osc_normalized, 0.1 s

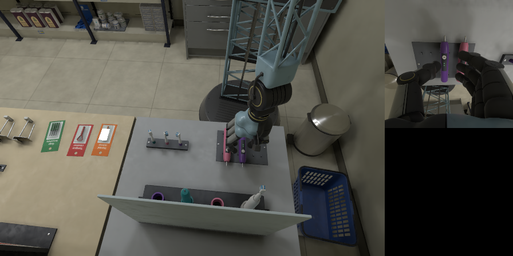R 622 49 88, 4 -7 -100, 21 -97 7, 35, tips 0 -31 175, 30 29 178, 0 28 178, -30 28 178. Camera 1021 13 803, -48 -19 -85, -32 95 -3

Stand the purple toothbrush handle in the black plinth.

[-0.010, 0.004, -0.017, -0.014, 0.052, -0.012, 0.54, 0.000, 0.000, 0.000, 0.000, 0.000, 0.000, 0.000, 0.000, 0.000, 0.000, 0.000, 0.000]
